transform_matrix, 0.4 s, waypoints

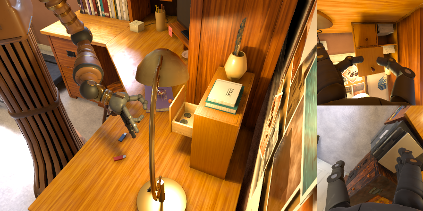R 699 -237 355, 0 0 -100, 0 100 0, 126, tips 0 -75 145, 23 74 147, 0 74 147, -23 74 147. L 420 512 179, 47 79 -40, -81 56 17, 28, tips 0 24 129, 23 -102 130, 0 -22 131, -23 -102 130. Camera 1078 364 816, -71 22 -67, 33 94 -4
right matrix: -1.000 0.000 0.000 0.699 0.000 1.000 -0.001 -0.237 0.000 -0.001 -1.000 0.355; gripper: 0.126; thumb: 0.000 -0.075 0.145; index: 0.023 0.074 0.147; middle: 0.000 0.074 0.147; ring: -0.023 0.074 0.147
left matrix: -0.354 -0.811 0.466 0.420 -0.244 0.561 0.791 0.512 -0.903 0.166 -0.397 0.179; gripper: 0.028; thumb: 0.000 0.024 0.129; index: 0.023 -0.102 0.130; middle: 0.000 -0.022 0.131; ring: -0.023 -0.102 0.130

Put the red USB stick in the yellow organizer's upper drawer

right matrix: -1.000 0.000 0.000 0.699 0.000 1.000 -0.001 -0.237 0.000 -0.001 -1.000 0.354
left matrix: -0.164 -0.951 0.262 0.447 -0.643 0.304 0.703 0.416 -0.748 -0.053 -0.662 0.095; thumb: 0.000 0.024 0.128; index: 0.023 -0.103 0.129; ring: -0.023 -0.103 0.129
